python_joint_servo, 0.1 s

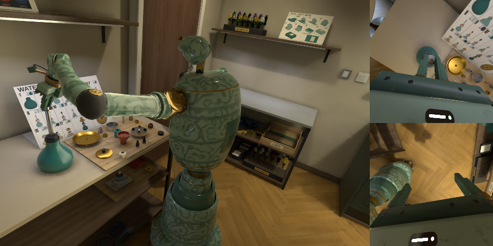R joints 91 14 87 122 53 122 3, 192 -568 175, 0 0 -100, 0 -100 0, 110. L joints 143 77 -120 97 113 -97 70, 523 512 311, 41 17 -90, 38 -92 0, 17. Torso joints 278. Base. Camera -384 918 716, 44 -78 -44, -83 -54 13
right.servo_j([1.593, 0.251, 1.525, 2.122, 0.918, 2.130, 0.044])
right.gripper.move(0.110)
left.servo_j([2.496, 1.345, -2.100, 1.698, 1.969, -1.690, 1.226])
left.gripper.move(0.017)
torso.move(0.278)
base.move(0.000, 0.000, 0.000)

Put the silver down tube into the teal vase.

left.servo_j([2.486, 1.348, -2.101, 1.702, 1.957, -1.677, 1.224])
left.gripper.move(0.000)
